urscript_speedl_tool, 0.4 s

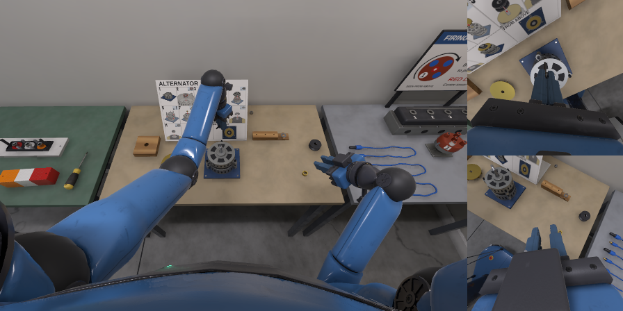R 283 583 342, -32 69 65, 78 -20 60, 20. L -48 668 573, 8 100 5, 78 -4 -62, 4. Base. Camera 888, 0 84 54, 100 0 0

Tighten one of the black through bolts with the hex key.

speedl(in_tool([-0.018, 0.012, -0.023, 0.05, -0.02, 0.07]), a=5) # right
rq_move(200) # right
speedl(in_tool([-0.007, -0.032, 0.065, 0.07, -0.21, -0.07]), a=5) # left
rq_move(255) # left
set_base([0.000, 0.000, 0.000])
